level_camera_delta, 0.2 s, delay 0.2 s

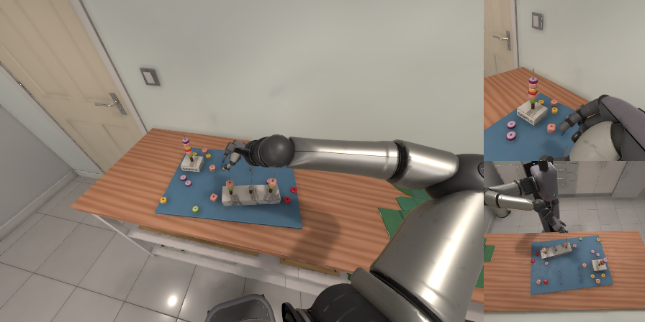R -53 358 347, -64 77 -2, -4 0 100, 22, tips 13 15 104, 13 63 105, 5 37 62, -8 34 55. Base. Camera 636, 0 72 70, 100 0 0

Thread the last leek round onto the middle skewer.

R420579482500500491499t500500500m500500500r500500500 B500500500
